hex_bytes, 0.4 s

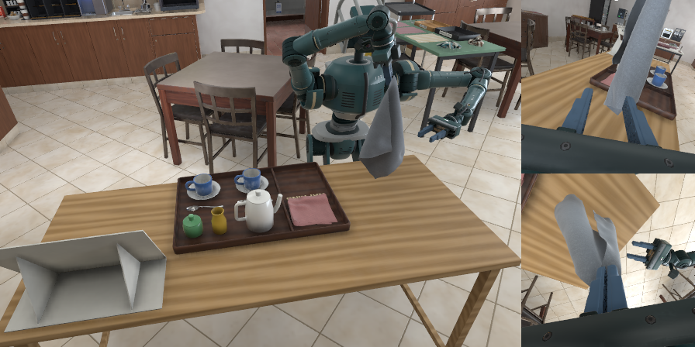R 415 411 1144, 32 95 2, 48 -18 86, 2. L 603 642 1173, -85 12 -52, -52 0 85, 40. Base. Camera 863, -2 56 83, 100 4 0

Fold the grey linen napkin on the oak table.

80F86380D75B8665A4F808467EC7DA7E584A809A23800800800
